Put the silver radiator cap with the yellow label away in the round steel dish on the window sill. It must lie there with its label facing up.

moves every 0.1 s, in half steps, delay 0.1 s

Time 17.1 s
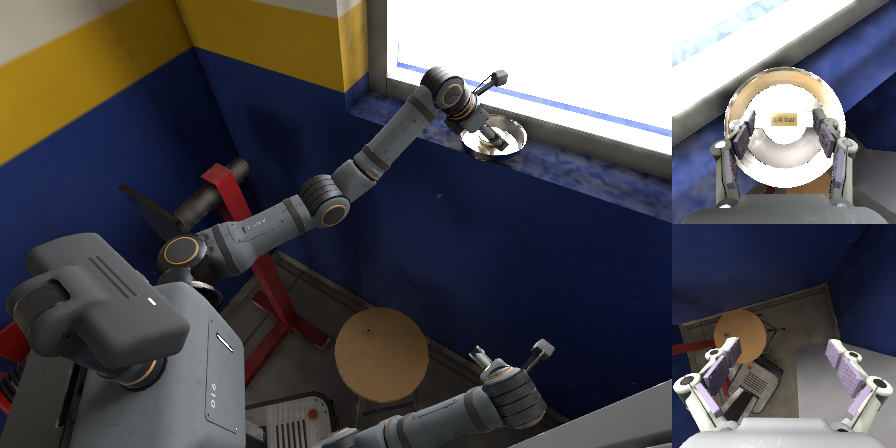C552 R565697301526590534564510424106e483690265 L578645423564574522532500405074e478644379

L496498495
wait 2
L496498495500500500511
hold
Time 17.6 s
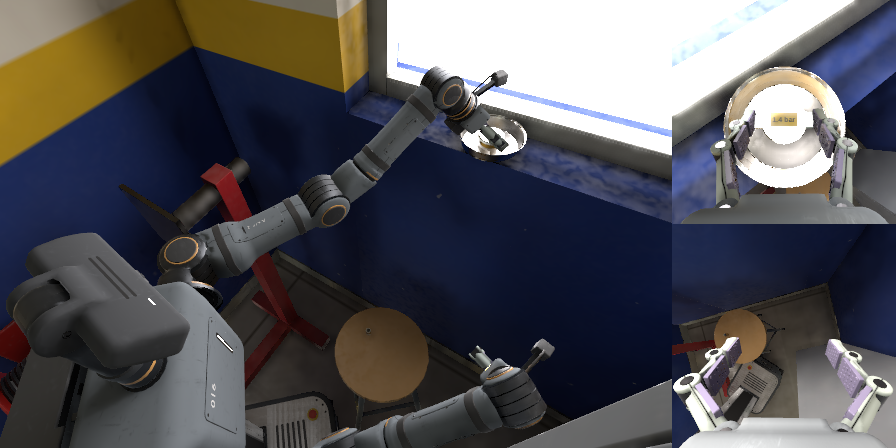C552 R565697301526590534564510424106e483690265 L578645423564574522532500405074e478644379

hold
hold
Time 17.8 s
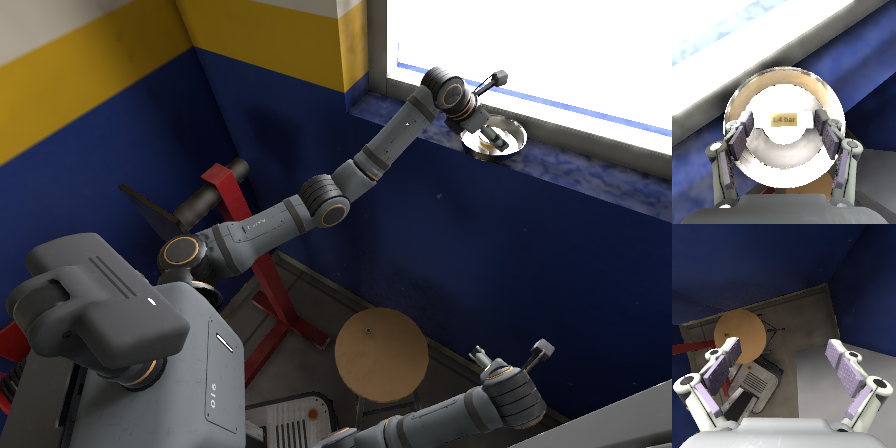C552 R565697301526590534564510424106e483690265 L578645423563574522532500405084e478644379

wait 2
L492488496
L488472494498500501500
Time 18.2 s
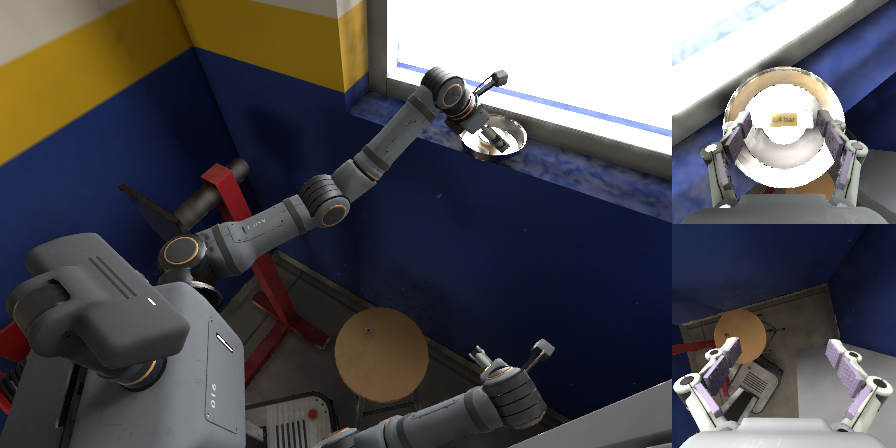C552 R565697301526590534564510424106e483690265 L578645423563574522532500405085e478644379

L473450489
L455430482
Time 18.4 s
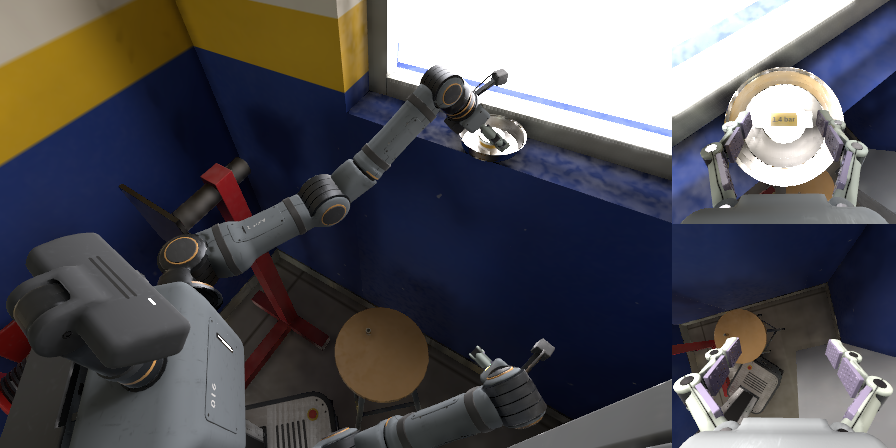C552 R565697301526590534564510424106e483690265 L577645423563574522532500405085e478643379

L432424473500500500521
L412428468
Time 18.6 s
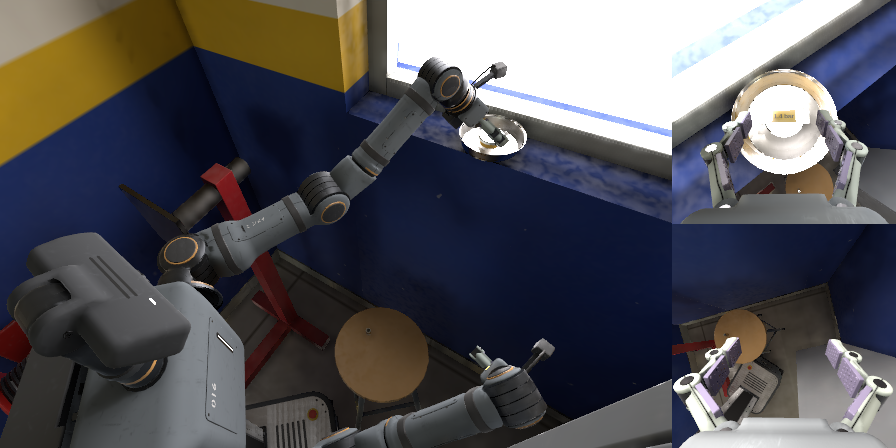C552 R565697301526590534564510424106e483690265 L575639422563575521532500405085e478642379

L401442464
L403456465
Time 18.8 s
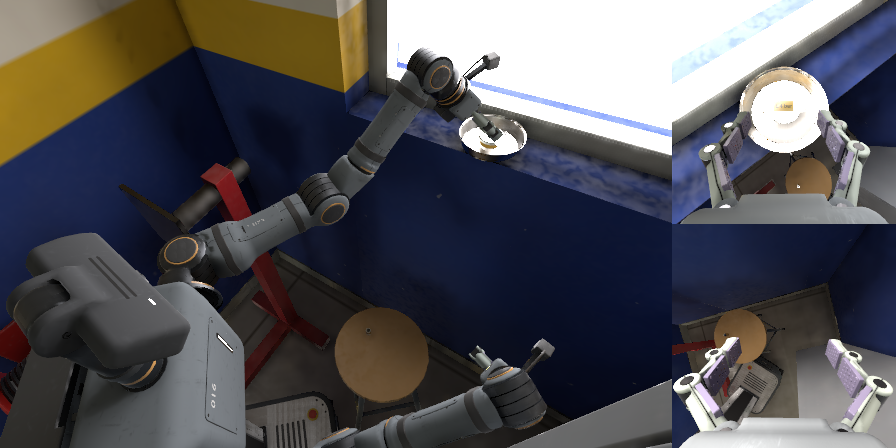C552 R565697301526590534564510424106e484690265 L568633420563574522532500405090e478644380

L417472470
L434482476
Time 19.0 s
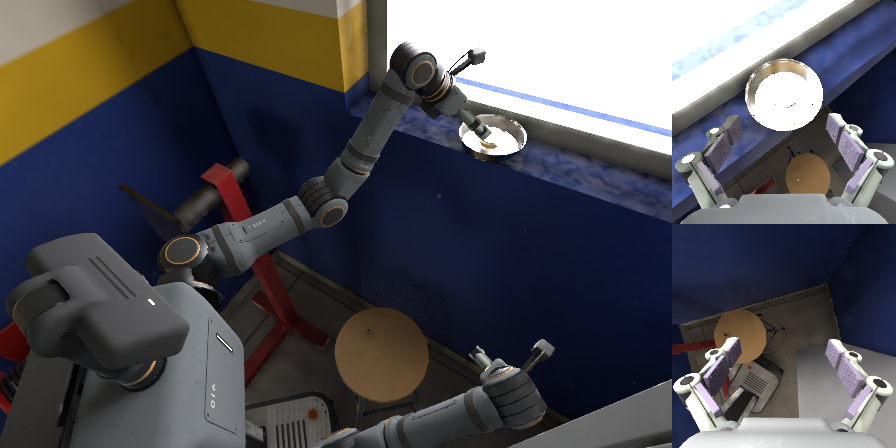C552 R565697301526590534564510424106e484690265 L562629418564574522532500405106e477648382

L456490484
hold
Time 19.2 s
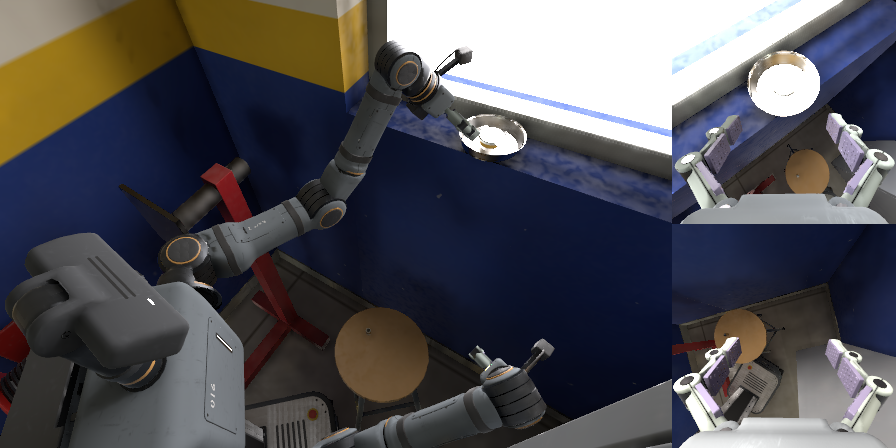C552 R565697301526590534564510424106e484690265 L555627416564574522532500405106e476651383

L489498493
hold
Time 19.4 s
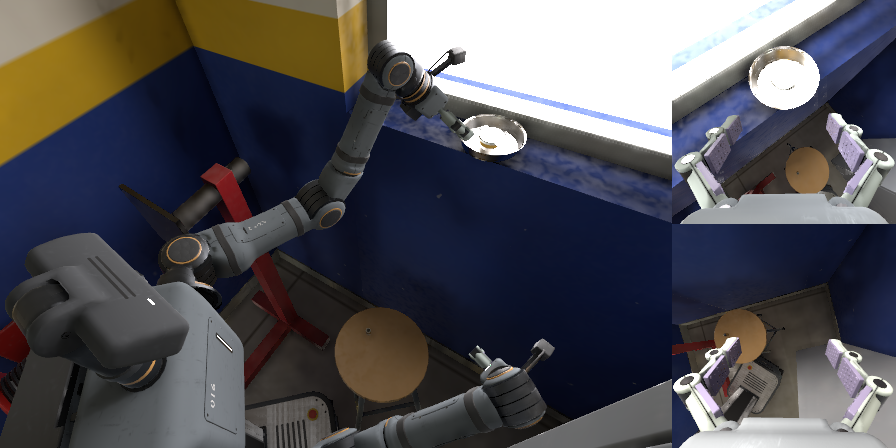C552 R565697301526590534564510424106e484690265 L552626415564574522532500405106e475652384

hold
hold
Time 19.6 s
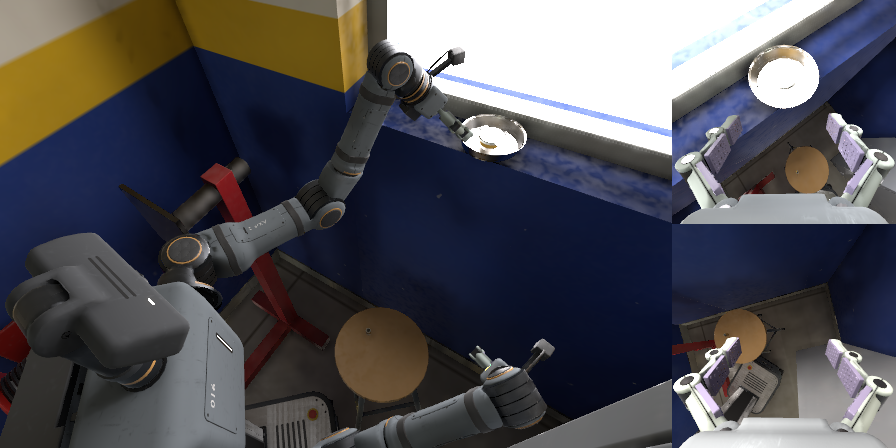C552 R565697301526590534564510424106e484690265 L552627414563574522532500405106e475652384

hold
L497496497
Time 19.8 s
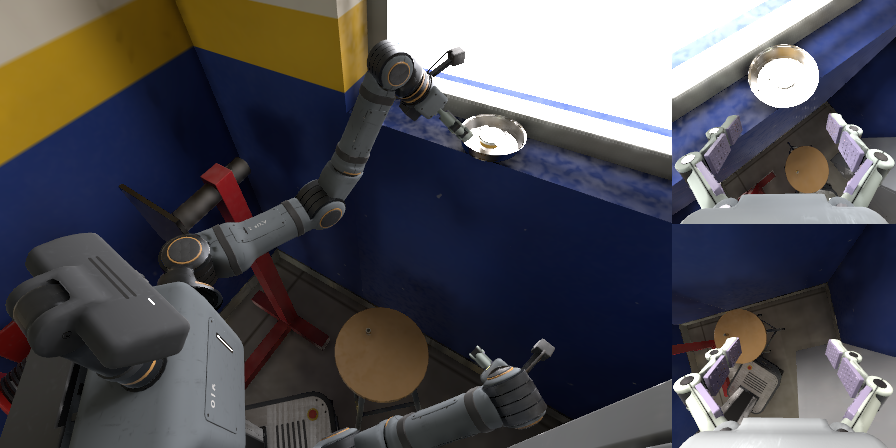C552 R565697301526590534564510424106e484690265 L552627414563575521532500405106e475652384

hold
hold
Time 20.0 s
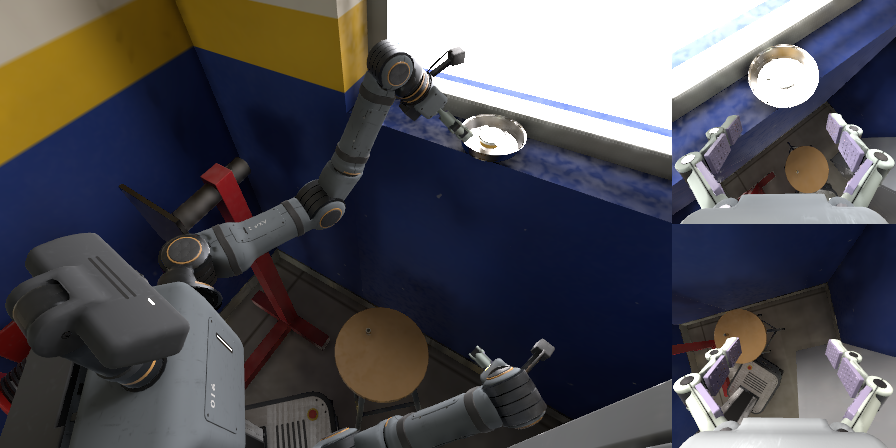C552 R565697301526590534564510424106e484690265 L551627414563575521532500405106e475652384

hold
hold
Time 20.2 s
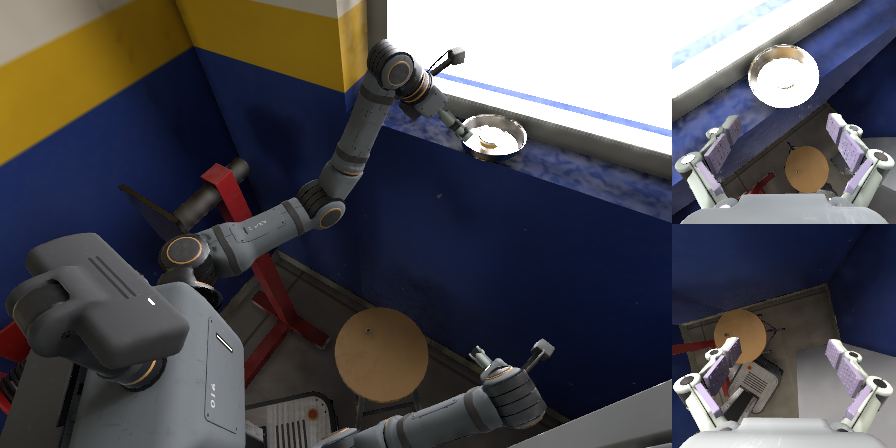C552 R565697301526590534564510424106e484690265 L552626414563575521532500405106e475652384

done
